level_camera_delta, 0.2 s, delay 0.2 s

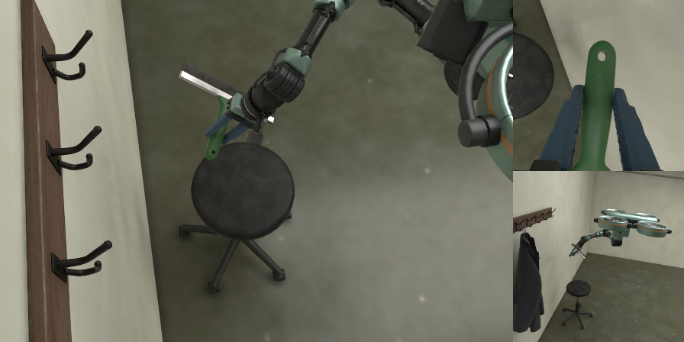R -24 1053 570, -52 85 -2, -84 -51 16, 29. Camera 2102, 5 91 42, 100 -6 0

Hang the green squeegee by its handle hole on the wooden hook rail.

R500489500500500500471
